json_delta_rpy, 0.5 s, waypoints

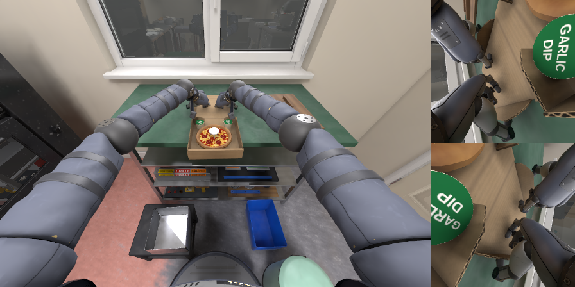R 824 -68 8, 57 -39 -72, 38 90 -19, 28, tips 16 16 107, 16 75 107, 7 44 74, -10 40 66, -21 39 59. L 819 101 15, 55 40 -73, -42 89 17, 38, tips 16 -10 109, 15 -83 113, 6 -44 75, -10 -40 66, -22 -39 59. Base. Head 0 46. Camera 130 0 442, 70 0 -72, 0 -100 0

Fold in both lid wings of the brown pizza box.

{"right": {"position": {"x": -0.5, "y": 0.9, "z": -6.4}, "rotation": {"roll": -0.5, "pitch": 0.5, "yaw": -0.1}, "grip": 0.30, "thumb": {"thumb_x": -0.4, "thumb_y": 0.2, "thumb_z": -1.1}, "index": {"index_x": -1.0, "index_y": 4.7, "index_z": 2.2}, "middle": {"middle_x": 0.0, "middle_y": 0.0, "middle_z": 0.1}, "ring": {"ring_x": 0.0, "ring_y": 0.0, "ring_z": 0.1}, "little": {"little_x": 0.2, "little_y": 0.1, "little_z": -0.6}}, "left": {"position": {"x": -3.0, "y": -11.0, "z": 5.5}, "rotation": {"roll": -10.7, "pitch": 0.1, "yaw": 0.1}, "grip": 0.28, "thumb": {"thumb_x": -0.9, "thumb_y": -2.7, "thumb_z": -1.5}, "index": {"index_x": 2.1, "index_y": 16.5, "index_z": -4.5}, "middle": {"middle_x": 0.0, "middle_y": 0.0, "middle_z": 0.1}, "ring": {"ring_x": 0.0, "ring_y": 0.0, "ring_z": 0.4}, "little": {"little_x": 0.4, "little_y": 0.7, "little_z": 0.0}}}
